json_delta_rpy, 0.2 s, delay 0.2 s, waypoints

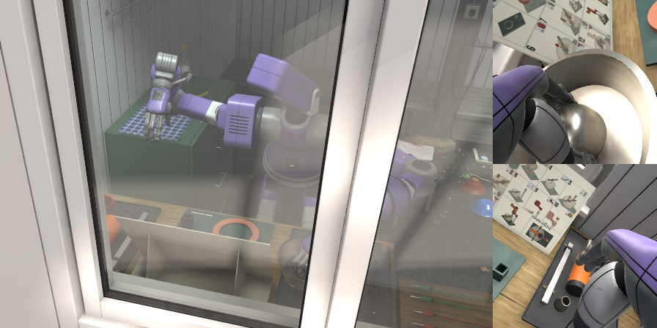R 285 -424 303, 0 0 -100, 100 0 0, 96, tips 15 -12 123, 21 106 124, 4 106 125, -13 107 122. L 580 136 100, 0 1 -100, -47 88 0, 63, tips 15 -14 125, 21 -92 128, 3 -92 125, -12 -89 122. Base. Camera 1697 146 1087, -84 -16 -51, -22 97 5

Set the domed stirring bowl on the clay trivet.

{"right": {"position": {"x": -0.3, "y": -0.3, "z": -0.3}}, "left": {"position": {"x": -78.9, "y": -63.7, "z": 8.4}, "rotation": {"roll": -0.8, "pitch": 0.2, "yaw": 0.0}, "grip": 0.51, "thumb": {"thumb_x": 1.7, "thumb_y": -37.0, "thumb_z": -10.1}, "index": {"index_x": -1.0, "index_y": 16.5, "index_z": 1.0}, "middle": {"middle_x": 1.3, "middle_y": 21.8, "middle_z": -3.0}, "ring": {"ring_x": 0.0, "ring_y": 0.2, "ring_z": 0.0}}, "base": {"forward": 0.0, "left": 0.4, "turn_left": 0.0}}
